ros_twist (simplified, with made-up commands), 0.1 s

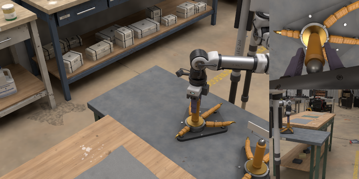R 753 -116 985, 0 -1 -100, -99 -11 0, 43. Base. Camera 1787 335 1875, -66 -48 -58, -56 83 -6

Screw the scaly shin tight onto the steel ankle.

twist: {linear: {x: 0.000, y: 0.000, z: 0.000}, angular: {x: 0.02, y: 0.01, z: 2.14}}
gripper: {position: 0.043}
cmd_vel: {linear: {x: 0.000, y: 0.000}, angular: {z: 0.00}}
